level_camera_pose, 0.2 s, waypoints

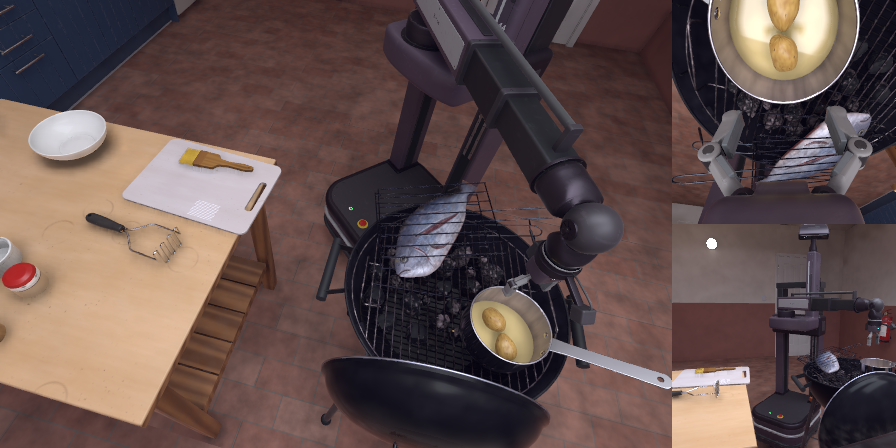R 386 591 295, 0 100 -1, -98 0 -18, 66. Camera 849, 5 81 59, 100 -6 0
R597648324500600499402500482066

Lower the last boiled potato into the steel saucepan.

done
